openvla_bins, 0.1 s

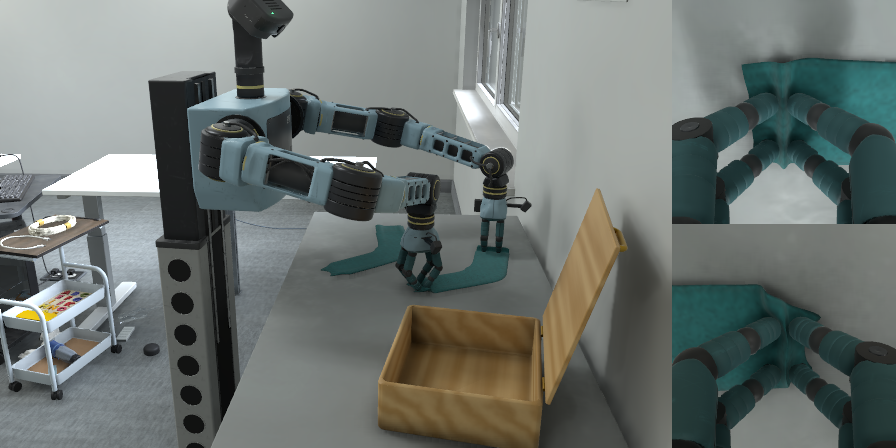R 190 131 1529, 1 94 33, -95 12 -30, 4, tips 19 -10 130, 19 11 131, -19 11 131, -19 -10 130. L 404 57 1734, 2 95 32, -25 32 -91, 5, tips 19 10 131, 19 -11 131, -19 -11 131, -19 10 131. Base. Camera 639, -1 -95 -32

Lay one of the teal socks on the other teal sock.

128 128 128 128 128 128 0 128 128 128 128 127 128 128 127 128 128 129 128 128 127 128 128 128 128 0 128 127 128 128 128 128 128 129 128 128 127 128 128 128 128
